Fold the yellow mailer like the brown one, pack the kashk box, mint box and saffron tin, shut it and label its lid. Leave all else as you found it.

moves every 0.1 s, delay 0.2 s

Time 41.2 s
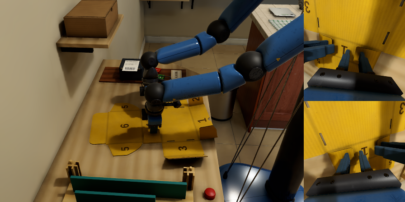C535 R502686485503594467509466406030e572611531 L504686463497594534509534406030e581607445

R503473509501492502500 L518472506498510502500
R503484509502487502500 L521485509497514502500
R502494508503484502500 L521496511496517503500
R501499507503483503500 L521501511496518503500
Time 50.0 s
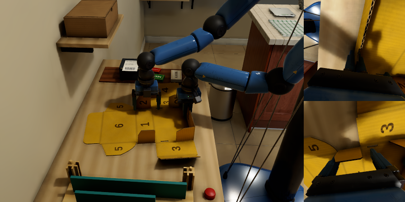C535 R495686498499600500600501508093e567604527 L540690488499600500400499492007e615628459

R516495506
R515495502
R513493500
R515492500
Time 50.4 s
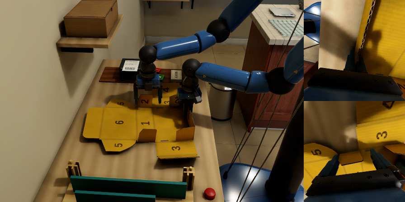C535 R498682503499600500600501508094e572610531 L541690488499600500400499493007e615628459

R518492501
R521493502
R523495502
R524498502
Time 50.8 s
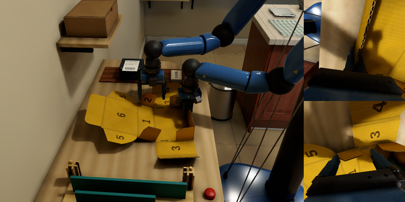C535 R503677504497600499600503508094e578615532 L541690488500600500400500493007e615628459

R524501501
R524504501
R523506501501500496488
R520509502
